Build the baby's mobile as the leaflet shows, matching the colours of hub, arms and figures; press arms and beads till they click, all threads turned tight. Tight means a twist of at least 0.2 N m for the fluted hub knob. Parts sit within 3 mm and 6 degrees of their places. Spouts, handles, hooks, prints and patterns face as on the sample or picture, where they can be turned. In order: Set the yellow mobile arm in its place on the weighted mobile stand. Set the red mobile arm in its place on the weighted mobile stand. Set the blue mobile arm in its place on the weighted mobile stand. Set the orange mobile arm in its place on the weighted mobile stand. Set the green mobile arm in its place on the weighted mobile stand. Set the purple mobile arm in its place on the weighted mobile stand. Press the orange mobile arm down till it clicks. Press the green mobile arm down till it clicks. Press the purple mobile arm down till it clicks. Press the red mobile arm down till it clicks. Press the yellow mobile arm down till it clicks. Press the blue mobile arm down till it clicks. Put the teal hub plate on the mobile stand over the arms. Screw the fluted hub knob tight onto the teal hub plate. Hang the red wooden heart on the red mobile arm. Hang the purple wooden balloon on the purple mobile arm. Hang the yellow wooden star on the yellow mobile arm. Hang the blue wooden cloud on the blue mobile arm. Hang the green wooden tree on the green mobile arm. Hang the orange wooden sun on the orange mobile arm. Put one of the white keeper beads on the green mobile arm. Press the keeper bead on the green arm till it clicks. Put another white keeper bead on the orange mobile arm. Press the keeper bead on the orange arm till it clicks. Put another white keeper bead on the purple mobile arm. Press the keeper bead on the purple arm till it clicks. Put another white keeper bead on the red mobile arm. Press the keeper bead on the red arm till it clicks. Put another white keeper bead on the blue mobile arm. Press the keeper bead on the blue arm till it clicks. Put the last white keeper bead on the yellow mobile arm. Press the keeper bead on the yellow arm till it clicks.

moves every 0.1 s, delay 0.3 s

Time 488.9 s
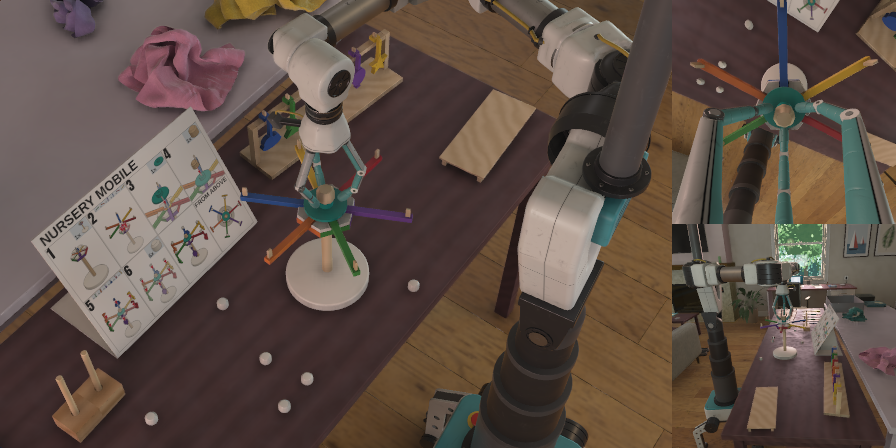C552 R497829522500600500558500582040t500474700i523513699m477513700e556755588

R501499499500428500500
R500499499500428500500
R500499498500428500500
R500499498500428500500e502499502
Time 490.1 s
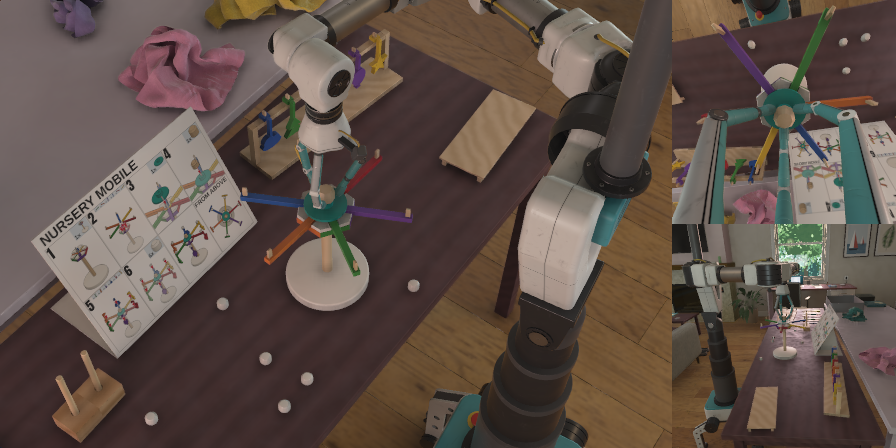C552 R497829522500600500403500477030t500479700i519511699m481511700e556756588

R500499498500557500500t500505499i495498499m508497498
R500499498500567500500
R500499498500571500500i494500499m506495498
R500499498500572500500
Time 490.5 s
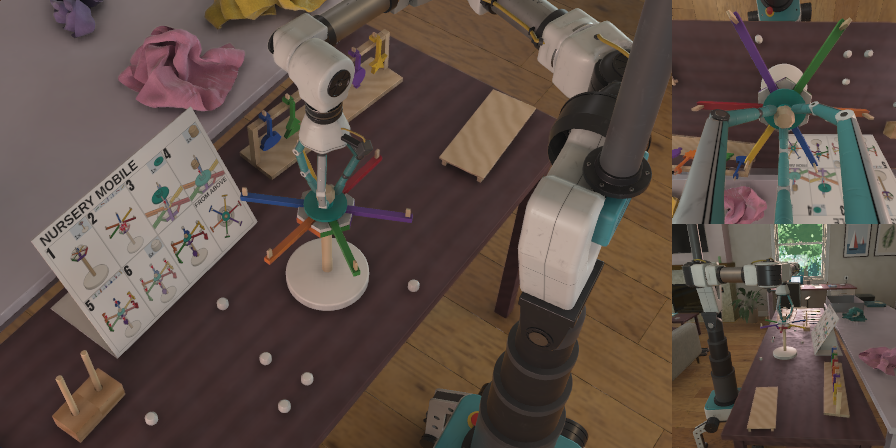C552 R497829522500600500405500468026t500481700i518509699m483510700e556757588

R500499499500572500500e502499501
R501499499500572500500
R501499499500572500500
R501499499500572500500
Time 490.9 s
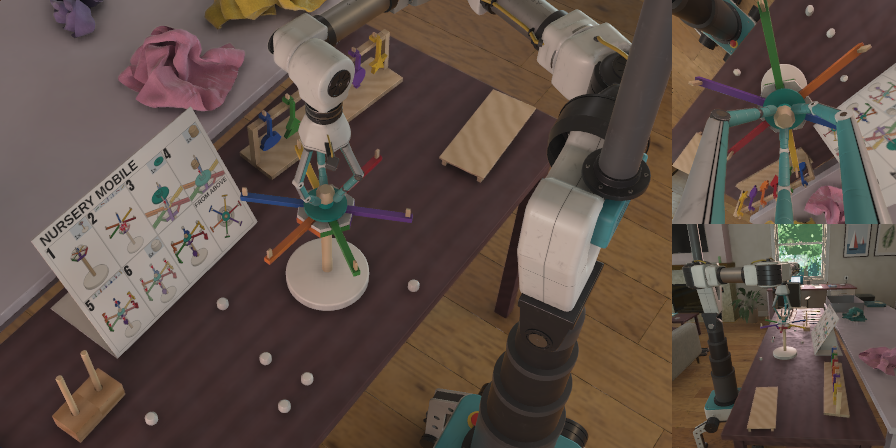C552 R497829522500600500411500546026t500481700i518509699m483510700e556757588

R501499499500572499500i493501498m506494498e501498500
R501499499500572499500
R501499499500572499500
R501499499501572500500t500505498i492500498
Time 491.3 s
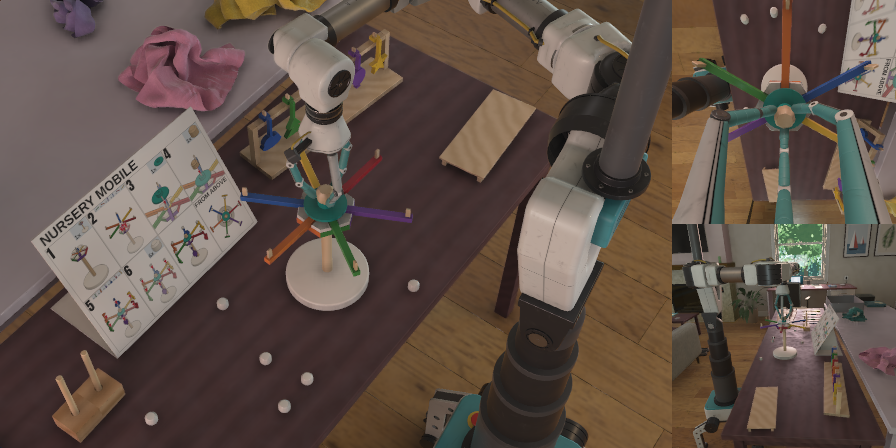C552 R497829522500600499474500597026t500482700i518509699m483510700e556756588

R502499499501573500500i491500498m507494498
R502499498501572500500
R502499498500572500500e502499502
R502499498500572500500
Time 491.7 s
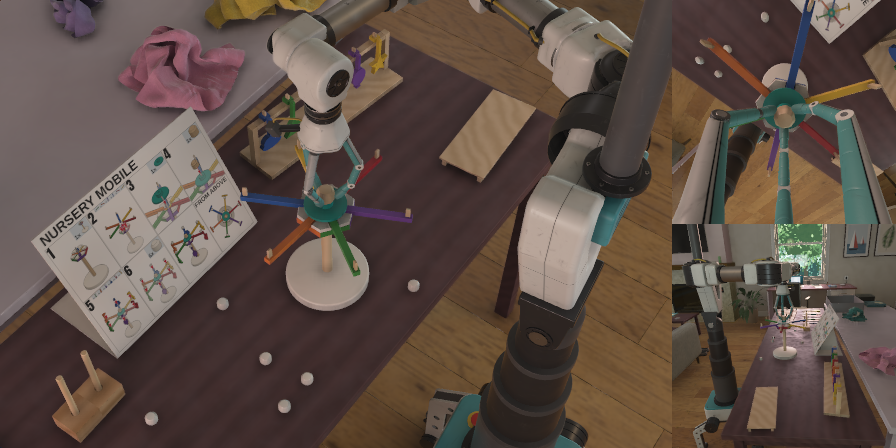C552 R497829522500600499555500583026t500481700i518509699m483510700e556756588

R502499498500572500500
R501499498500572500500
R501499498500572500500
R501499497500572500500e501498500
